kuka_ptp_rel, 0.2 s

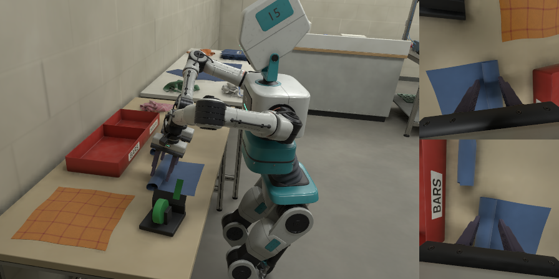R joints 109 13 -116 105 89 -68 12, 451 -36 40, 24 -5 -97, -95 20 -25, 52. L joints 111 28 -120 108 88 -60 -23, 481 102 40, 24 -5 -97, 95 -20 25, 51. Torso joints 293. Base. Camera 386 1333 770, -7 -91 -42, -100 5 5

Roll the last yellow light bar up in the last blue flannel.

R: PTP_REL {A1 -1.57, A2 0.79, A3 2.10, A4 -3.43, A5 5.97, A6 -1.57, A7 -5.87}
L: PTP_REL {A1 -0.98, A2 -0.92, A3 1.53, A4 -3.94, A5 6.99, A6 -3.55, A7 -5.64}
